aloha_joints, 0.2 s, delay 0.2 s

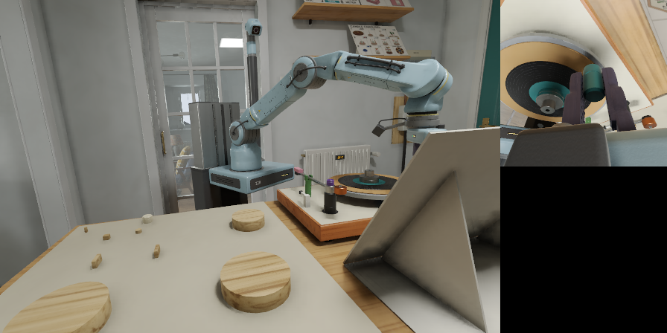R joints 2 56 2 54 -25 82 -56, 735 -13 164, 0 0 -100, 54 -84 0, 19. Torso joints 591. Base. Camera 875 -705 287, -73 65 -19, 67 74 -5
[0.038, 0.985, 0.043, 0.950, -0.443, 1.429, -0.985, 0.26, 0.591, 0.000, 0.000, 0.000]

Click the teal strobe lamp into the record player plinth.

[0.040, 0.980, 0.044, 0.959, -0.441, 1.424, -0.984, 0.00, 0.591, 0.042, 0.072, 0.000]
